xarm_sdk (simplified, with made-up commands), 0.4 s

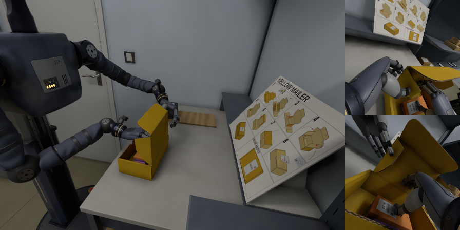R 474 73 84, 66 -1 -75, 75 -1 66, 62, tips 16 9 122, 21 85 126, 4 87 125, -13 85 122, -27 88 109. L 512 173 165, -4 -86 -50, -100 2 4, 49, tips 14 -14 124, 21 -77 125, 4 -77 125, -13 -76 122, -27 -78 109. Base. Camera 702 -480 564, -21 86 -47, 97 26 4
right.set_servo_cartesian([474.2, 72.9, 83.9, 138.7, -0.2, 89.2])
right.set_gripper_position(552)
right.move_thumb(16.3, 8.7, 121.7)
right.move_index(21.0, 85.1, 125.6)
right.move_middle(3.9, 86.9, 125.1)
right.move_ring(-12.7, 85.5, 121.5)
right.move_little(-27.2, 87.8, 109.4)
left.set_servo_cartesian([511.9, 173.2, 164.8, 175.6, -59.8, -87.4])
left.set_gripper_position(430)
left.move_thumb(14.0, -13.5, 124.5)
left.move_index(21.0, -76.9, 125.4)
left.move_middle(4.3, -77.4, 125.2)
left.move_ring(-12.6, -76.1, 121.8)
left.move_little(-27.4, -78.0, 109.1)
base.move(0.0, 0.0, 0.0)

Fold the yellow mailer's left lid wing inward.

right.set_servo_cartesian([474.9, 71.6, 77.1, 138.8, 0.0, 89.1])
right.set_gripper_position(653)
right.move_thumb(16.3, -3.2, 120.7)
right.move_index(21.0, 85.3, 125.6)
right.move_middle(3.9, 85.6, 125.1)
right.move_ring(-12.6, 84.9, 121.5)
left.set_servo_cartesian([521.3, 155.1, 164.2, 175.4, -59.8, -87.1])
left.set_gripper_position(292)
left.move_thumb(15.3, -24.5, 123.5)
left.move_index(21.0, -71.3, 124.8)
left.move_middle(4.3, -73.7, 124.7)
left.move_ring(-12.6, -70.2, 121.8)
left.move_little(-27.4, -72.0, 109.1)
base.move(-0.1, 0.0, 0.0)
